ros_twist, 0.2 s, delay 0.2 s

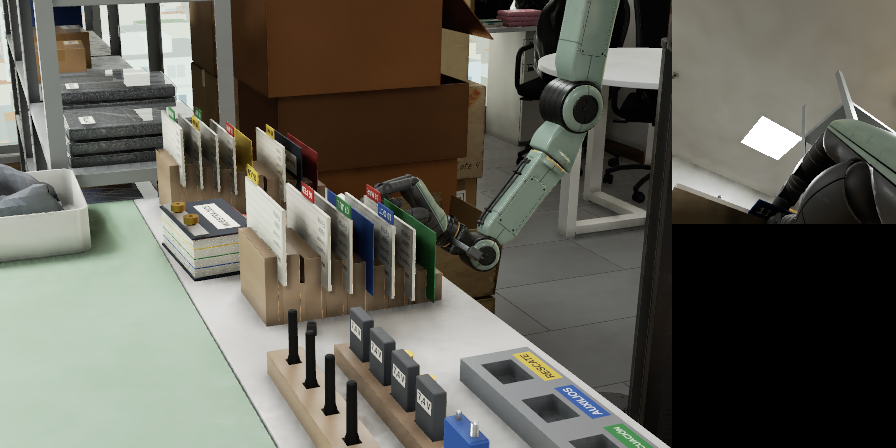R 503 223 55, 88 47 -3, 14 -21 97, 0, tips 19 46 148, 22 66 150, 8 54 76, -14 51 68. Base. Camera 286 1945 583, 15 -94 -31, -99 -16 -1

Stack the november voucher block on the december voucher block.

twist: {linear: {x: -0.017, y: 0.001, z: 0.098}, angular: {x: -0.01, y: 0.01, z: 0.04}}
gripper: {position: 0.006}
thumb: {thumb_x: -0.002, thumb_y: -0.011, thumb_z: 0.003}
index: {index_x: 0.000, index_y: 0.000, index_z: 0.000}
middle: {middle_x: 0.000, middle_y: -0.014, middle_z: 0.032}
ring: {ring_x: 0.000, ring_y: 0.002, ring_z: 0.012}
cmd_vel: {linear: {x: 0.000, y: 0.000}, angular: {z: 0.00}}
